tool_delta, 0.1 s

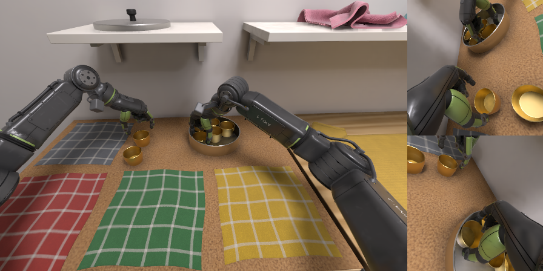R -12 377 478, -4 100 -4, -68 0 73, 40, tips 15 9 124, 15 85 126, 6 44 73, -10 41 63, -22 40 56. L -226 354 491, -4 100 8, -88 0 -47, 44, tips 15 -6 124, 15 -87 125, 6 -44 74, -10 -40 66, -21 -39 59. Base. Head -3 38. Camera 1222, 0 62 79, 100 0 0

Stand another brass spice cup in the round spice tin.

R501500498500500500502t500498500i499502500m500500501r500500501l501500502 L500501502500500500501t500500500i500500500m500500500r500500500l501499500 B500500500
